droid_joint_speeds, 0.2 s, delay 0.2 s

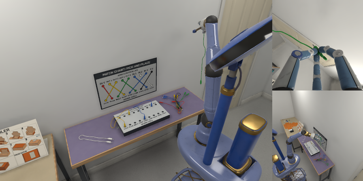R joints -31 6 -80 57 7 52 0, 463 -358 775, 65 -67 -36, 25 -25 93, 7, tips 0 -9 144, 13 5 146, -11 3 146. Torso joints 592. Base. Camera -356 830 1157, 69 -45 -57, -58 -81 -6

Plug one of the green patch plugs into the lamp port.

[0.00, 0.00, 0.00, 0.00, 0.00, 0.00, 0.00, 1.00, 0.000, 0.000, 0.000, 0.000, 0.000, 0.000, 0.000, 0.000, 0.000, 0.000, 0.000, 0.000, 0.00]
